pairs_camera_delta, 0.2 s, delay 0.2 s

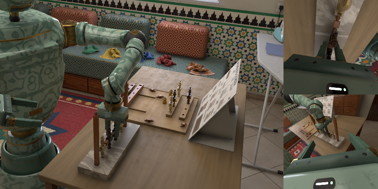R -330 58 906, 84 15 51, 40 45 -80, 110. L -115 153 1154, -6 88 47, -94 -20 27, 27. Base. Camera 752, 6 -89 -46

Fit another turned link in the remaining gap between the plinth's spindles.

R: position x=+0 y=+0 z=+0 rotation rx=+0.0 ry=+0.1 rz=+0.1 | L: position x=+3 y=-36 z=-19 rotation rx=-0.5 ry=-0.1 rz=+0.1 | base forward=+0 left=+0 turn_left=+0.0
